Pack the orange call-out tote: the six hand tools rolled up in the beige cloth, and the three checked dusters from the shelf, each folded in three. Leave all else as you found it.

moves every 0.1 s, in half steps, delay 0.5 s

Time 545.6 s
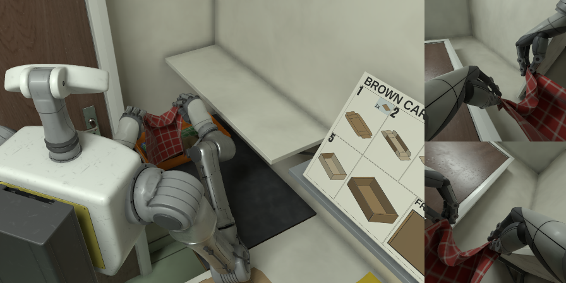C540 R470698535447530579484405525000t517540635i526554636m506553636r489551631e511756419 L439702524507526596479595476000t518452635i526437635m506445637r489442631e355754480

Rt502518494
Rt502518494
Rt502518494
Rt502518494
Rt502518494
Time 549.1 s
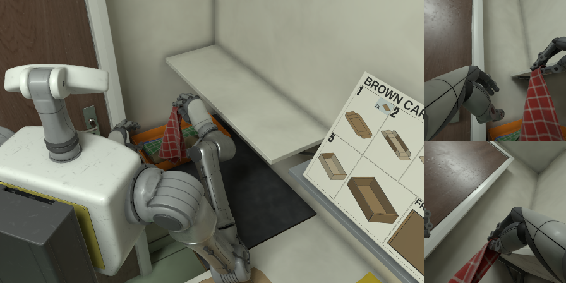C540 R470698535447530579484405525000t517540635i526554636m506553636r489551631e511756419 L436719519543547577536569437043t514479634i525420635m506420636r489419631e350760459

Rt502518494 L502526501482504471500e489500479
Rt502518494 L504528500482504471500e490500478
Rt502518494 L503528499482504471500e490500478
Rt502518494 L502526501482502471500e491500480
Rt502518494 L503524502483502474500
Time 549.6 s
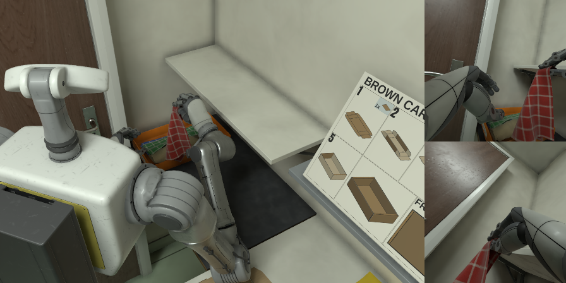C540 R470698535447530579484405525000t517540635i526554636m506553636r489551631e511756419 L437725519557546568548549427043t514479634i525420635m506420636r489419631e348761453

Rt502518494 L504522500485504475500
Rt502518494 L504522500487504478500
Rt502518494 L503518499488502481500
Rt502518494 L503514499491502483500
Rt502518494 L501510498494502487500
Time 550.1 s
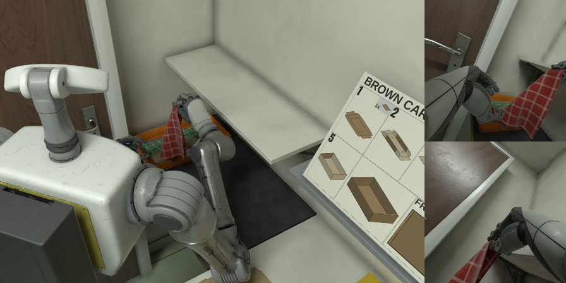C540 R470698535447530579484405525000t517540635i526554636m506553636r489551631e511756419 L438733519571539559555521420043t514479634i525420635m506420636r489419631e345761447

Rt502518494 L500506500e496500502
Rt502518494 L498502499498500499500e499500506
Rt502518494 Le500500504
Rt502518494
Rt502518494
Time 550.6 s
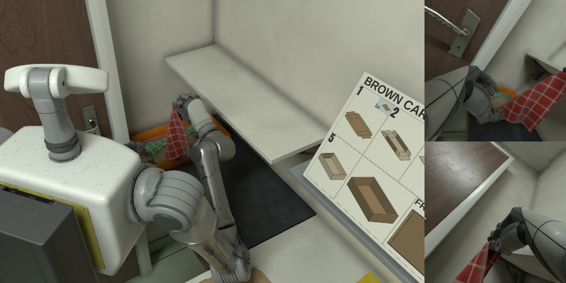C540 R470698535447530579484405525000t517540635i526554636m506553636r489551631e511756419 L440738519579531553555502417043t514479634i525420635m506420636r489419631e343761442

Rt502518494
Rt502518494
Rt502518494
Rt502518494
Rt502518494
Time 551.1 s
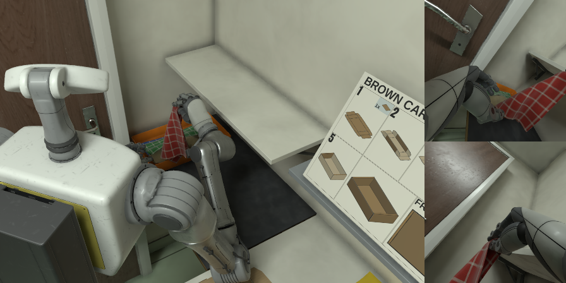C540 R470698535447530579484405525000t517540635i526554636m506553636r489551631e511756419 L440738519579531552555500416043t514479634i525420635m506420636r489419631e342761442

Rt502518494
Rt502518494
Rt502518494
Rt502518494
Rt502518494
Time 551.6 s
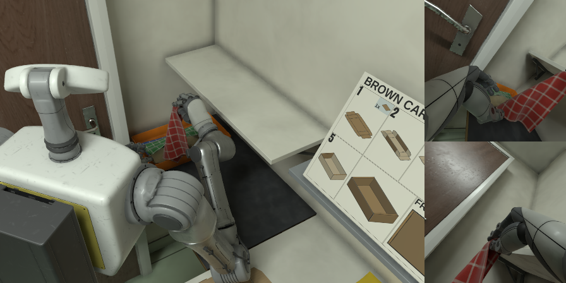C540 R470698535447530579484405525000t517540635i526554636m506553636r489551631e511756419 L440738519579531552555500416043t514479634i525420635m506420636r489419631e342761442

Rt502518494
Rt502518494
Rt502518494
Rt502518494
Rt502518494
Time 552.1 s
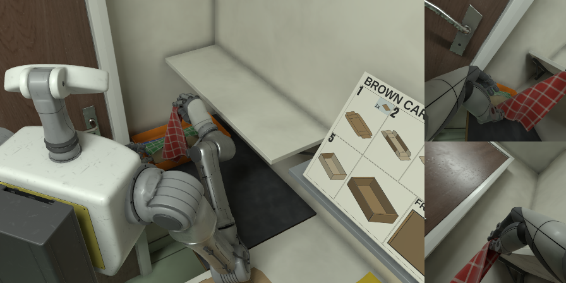C540 R470698535447530579484405525000t517540635i526554636m506553636r489551631e511756419 L440738519579531552555500416043t514479634i525420635m506420636r489419631e342761442

Rt502518494
Rt502518494
Rt502518494
Rt502518494
Rt502518494
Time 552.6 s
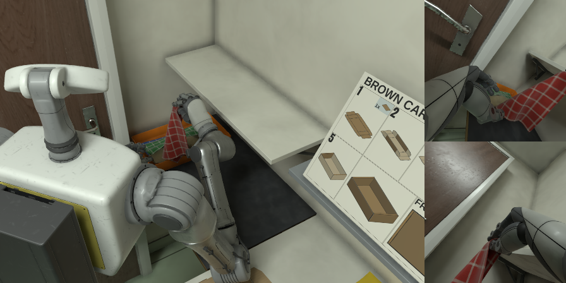C540 R470698535447530579484405525000t517540635i526554636m506553636r489551631e511756419 L440738519579531552555500416043t514479634i525420635m506420636r489419631e342761442

Rt502518494
Rt502518494
Rt502518494
Rt502518494
Rt502518494
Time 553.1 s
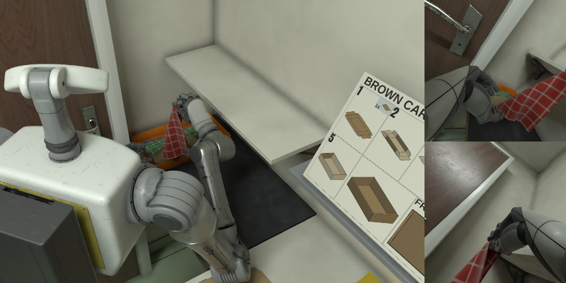C540 R470698535447530579484405525000t517540635i526554636m506553636r489551631e511756419 L440738519579531552555500416043t514479634i525420635m506420636r489419631e342761442

Rt502518494
Rt502518494
Rt502518494
Rt502518494
Rt502518494
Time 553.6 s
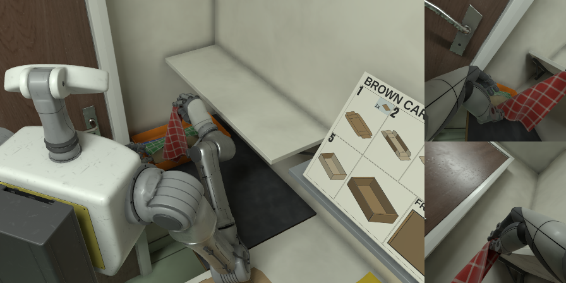C540 R470698535447530579484405525000t517540635i526554636m506553636r489551631e511756419 L440738519579531552555500416043t514479634i525420635m506420636r489419631e342761442

Rt502518494
Rt502518494
Rt502518494
Rt502518494
Rt502518494
Rt502518494
Rt502518494
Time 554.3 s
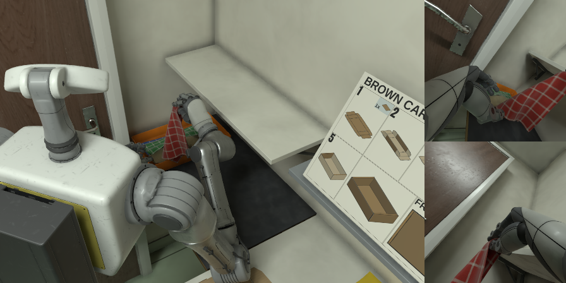C540 R470698535447530579484405525000t517540635i526554636m506553636r489551631e511756419 L440738519579531552555500416043t514479634i525420635m506420636r489419631e342761442

Rt502518494
Rt502518494
Rt502518494
Rt502518494
Rt502518494
Rt502518494
Rt502518494
Rt502518494
Rt502518494
Rt502518494
Rt502518494
Rt502518494
Rt502518494
Rt502518494
Rt502518494
Rt502518494
Rt502518494
Rt502518494
Rt502518494
Rt502518494
Rt502518494
Rt502518494
Rt502518494
Rt502518494
Rt502518494
Rt502518494
Rt502518494
Rt502518494
Rt502518494
Rt502518494
Rt502518494
Rt502518494
Rt502518494
Rt502518494
Rt502518494
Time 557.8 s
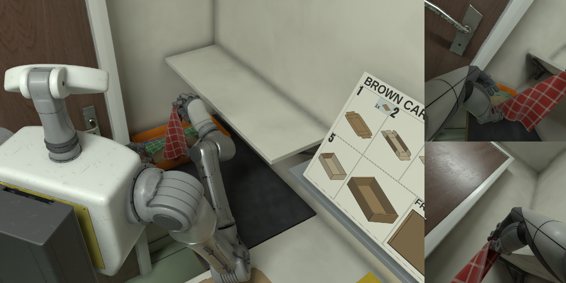C540 R470698535447530579484405525000t517540635i526554636m506553636r489551631e511756419 L440738519579531552555500416043t514479634i525420635m506420636r489419631e342761442

Rt502518494
Rt502518494
Rt502518494
Rt502518494
Rt502518494
Rt502518494
Rt502518494
Rt502518494
Rt502518494
Rt502518494
Rt502518494
Rt502518494
Rt502518494
Rt502518494
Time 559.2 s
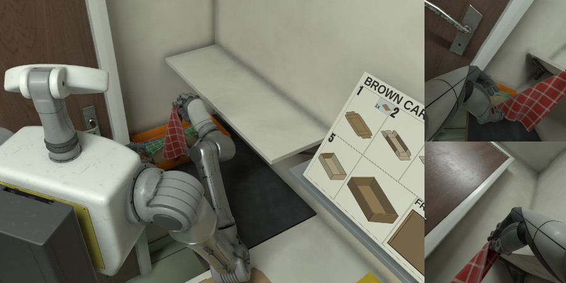C540 R470698535447530579484405525000t517540635i526554636m506553636r489551631e511756419 L440738519579531552555500416043t514479634i525420635m506420636r489419631e342761442

Rt502518494
Rt502518494
Rt502518494
R497496501498504496500t502518494
R495494501497508493500t502518494
R491492504493512491500t502518494e456508515
R488490504492514490500t502518494e457506521
R487488506491516488500t502518494e461504526
R489488507491518488500t502518494e465502528
R490488505491518488500t502518494e474498528
R488488504489516487500t502518494e484494530
R491488504488514488500t502518494e497490536
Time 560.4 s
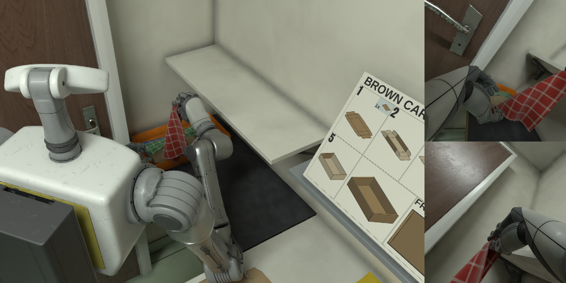C540 R469697536452534581482406529000t517540635i526554636m506553636r489551631e505757421 L440738519579531552555500416043t514479634i525420635m506420636r489419631e342760442

R493488503486514489500t502518494e511486537
R495488504484512488500t502518494e524480542 L501498498
R495486504482510487500t502518494e533472550
R495486504479510488500t502518494e542466555
R495486504479510488500t502518494e547456561
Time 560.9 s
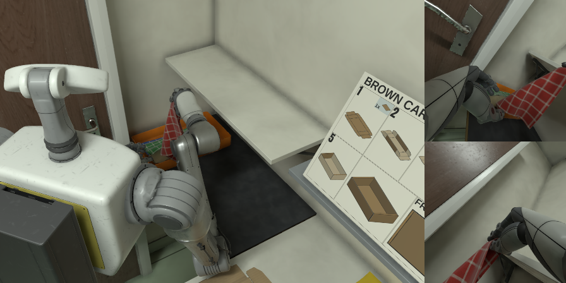C540 R467695538471548583476412542000t517540635i526554636m506553636r489551631e497757430 L440738519579531552555500416043t514479634i525420635m506420636r489419631e342761442

R497486505478510487500t502518494e538454565
R498486503478510487500t502518494e520454568
R496486502478510487500t502518494
R496486502477510488500t502518494
R498486503478508489500t502518494e511452556
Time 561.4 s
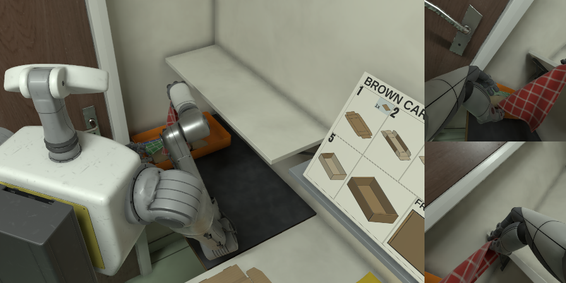C540 R466693540484562577473422557000t517540635i526554636m506553636r489551631e504751440 L440738519579531552555500416043t514479634i525420635m506420636r489419631e342761442

R498490503483506490500t502518494e516450547
R499492502485506491500t502518494e516458540
R497492501487504495500t502518494e515464533
R500492500493504496500t502518494e514474520
R501496498497502498500t502518494
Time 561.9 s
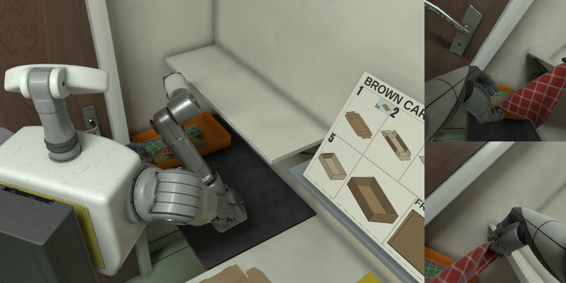C540 R466691541498577564471439574000t517540635i526554636m506553636r489551631e509739457 L440738519579531552555500417043t514479634i525420635m506420636r489419631e342761442

Rt502518494
Rt502518494
Rt502518494
Rt502518494
Rt502518494
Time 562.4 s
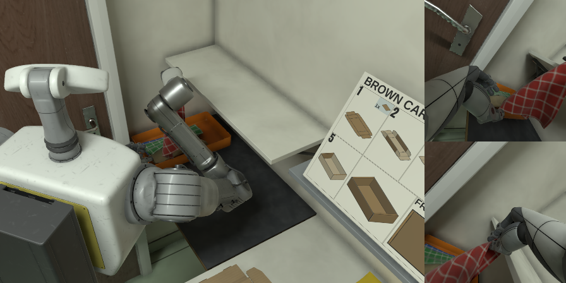C540 R467689542507584553472451582000t517540635i526554636m506553636r489551631e513729467 L440738520579531552555500416043t514479634i525420635m506420636r489419631e342761442

Rt502518494
Rt502518494
Rt502518494
Rt502518494
Rt502518494
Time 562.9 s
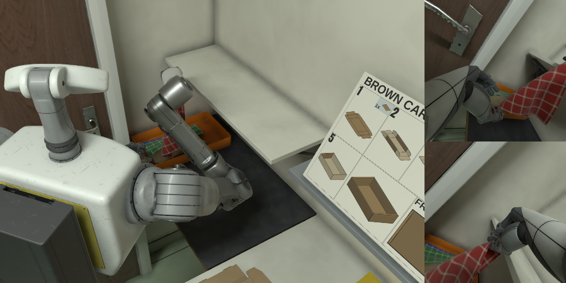C540 R466689542507585553472451582000t517540635i526554636m506553636r489551631e513729467 L440738519579531552555500416043t514479634i525420635m506420636r489419631e342761442

Rt502518494
Rt502518494
Rt502518494
Rt502518494
Rt502518494
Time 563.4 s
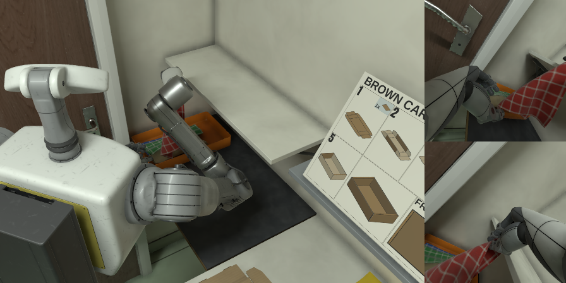C540 R466689542507585553472451582000t517540635i526554636m506553636r489551631e513729467 L440738519579531552555500416043t514479634i525420635m506420636r489419631e342761442

Rt502518494
Rt502518494
Rt502518494
Rt502518494
Rt502518494
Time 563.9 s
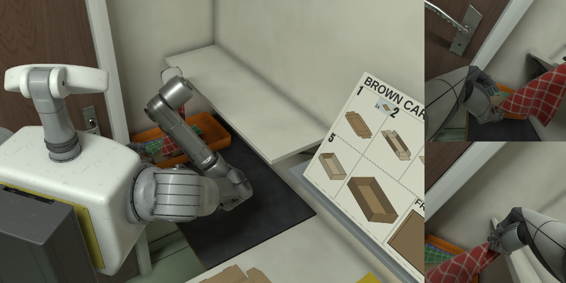C540 R466689542507585553472451582000t517540635i526554636m506553636r489551631e513729467 L440738519579531552555500416043t514479634i525420635m506420636r489419631e342761442

Rt502518494
Rt502518494
Rt502518494
Rt502518494
Rt502518494
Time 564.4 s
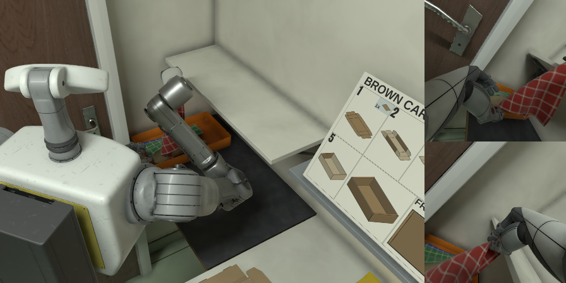C540 R466689542507585553472451582000t517540635i526554636m506553636r489551631e513729467 L440738519579531552555500416043t514479634i525420635m506420636r489419631e342761442

Rt502518494
Rt502518494
Rt502518494
Rt502518494
Rt502518494
Rt502518494
Rt502518494
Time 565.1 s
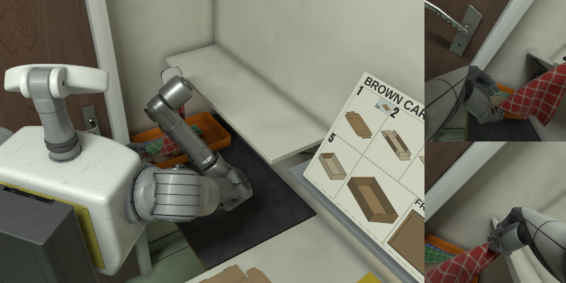C540 R466689542507585553472451582000t517540635i526554636m506553636r489551631e513729467 L440738519579531552555500416043t514479634i525420635m506420636r489419631e342761442

Rt502518494
Rt502518494
Rt502518494
Rt502518494
Rt502518494
Rt502518494
Rt502518494
Rt502518494
Rt502518494
Rt502518494
Rt502518494
Rt502518494
Rt502518494
Rt502518494
Rt502518494
Rt502518494
Rt502518494
Rt502518494
Rt502518494
Rt502518494
Rt502518494
Rt502518494
Rt502518494
Rt502518494
Rt502518494
Rt502518494
Rt502518494
Rt502518494
Rt502518494
Rt502518494
Rt502518494
Rt502518494
Rt502518494
Rt502518494
Rt502518494
Rt502518494
Rt502518494
Rt502518494
Rt502518494
Rt502518494
Rt502518494
Rt502518494
Rt502518494
Rt502518494
Rt502518494
Rt502518494
Rt502518494
Rt502518494
Rt502518494
Rt502518494
Rt502518494
Rt502518494
Rt502518494
Rt502518494
Rt502518494
Rt502518494
Rt502518494
Rt502518494
Rt502518494
Rt502518494
Rt502518494
Rt502518494
Rt502518494
Rt502518494
Rt502518494
Rt502518494
Rt502518494
Rt502518494
Rt502518494
Rt502518494
Rt502518494
Rt502518494
Rt502518494
Rt502518494
Rt502518494
Rt502518494
Rt502518494
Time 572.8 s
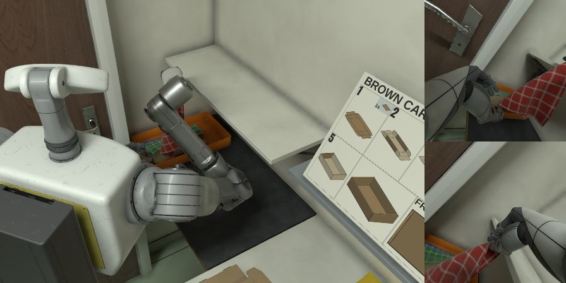C540 R466689542507585553472451582000t517540635i526554636m506553636r489551631e513729467 L440738519579531552555500416043t514479634i525420635m506420636r489419631e342761442

Rt502518494
Rt502518494
Rt502518494
Rt502518494
Rt502518494
Rt502518494
Rt502518494
Rt502518494
Rt502518494
Rt502518494
Rt502518494
Rt502518494
Rt502518494
Rt502518494
Rt502518494
Rt502518494
Rt502518494
Rt502518494
Rt502518494
Rt502518494
Rt502518494
Rt502518494
Rt502518494
Rt502518494
Rt502518494
Rt502518494
Rt502518494
Rt502518494
Rt502518494
Rt502518494
Rt502518494
Rt502518494
Rt502518494
Rt502518494
Rt502518494
Rt502518494
Rt502518494
Rt502518494
Rt502518494
Rt502518494
Rt502518494
Rt502518494
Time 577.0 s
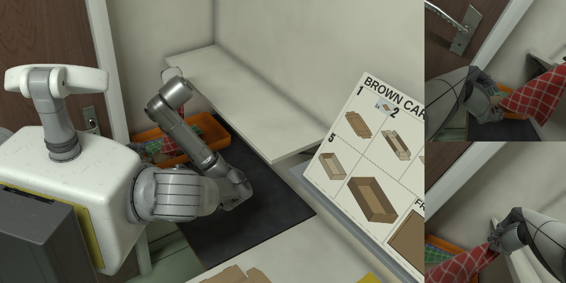C540 R466689542507585553472451582000t517540635i526554636m506553636r489551631e513729467 L440738519579531552555500416043t514479634i525420635m506420636r489419631e342761442

Rt502518494
Rt502518494
Rt502518494
Rt502518494
Rt502518494
Rt502518494
Rt502518494
Rt502518494
Rt502518494
Rt502518494
Rt502518494
Rt502518494
Rt502518494
Rt502518494
Rt502518494
Rt502518494
Rt502518494
